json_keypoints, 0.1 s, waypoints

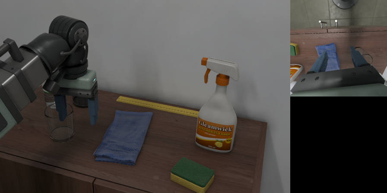R 424 -381 151, 0 0 -100, 36 93 0, 70. Camera -320 -415 662, 84 -15 -53, -17 -99 1
{"arm": {"points": [423.8, -381.3, 270.8, 407.6, -423.4, 150.9, 439.7, -339.6, 150.7]}}

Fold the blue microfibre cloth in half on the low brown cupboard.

{"done": true}
